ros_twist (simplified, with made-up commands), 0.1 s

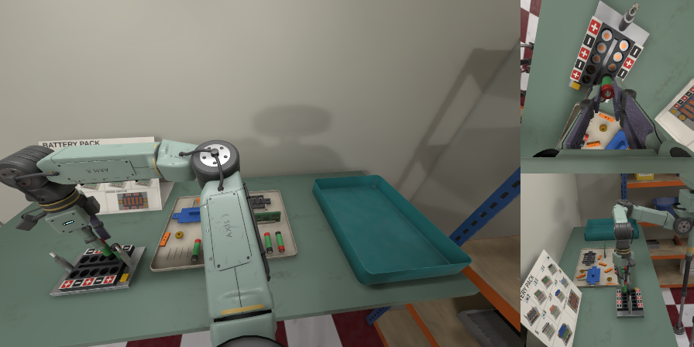R 589 401 118, 0 0 -100, 90 45 0, 19. Base. Camera 243 -11 560, 81 -10 -58, -12 -99 0

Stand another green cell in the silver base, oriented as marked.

twist: {linear: {x: 0.003, y: -0.004, z: -0.031}, angular: {x: 0.00, y: 0.00, z: 0.00}}
gripper: {position: 0.000}
cmd_vel: {linear: {x: 0.000, y: 0.000}, angular: {z: 0.00}}
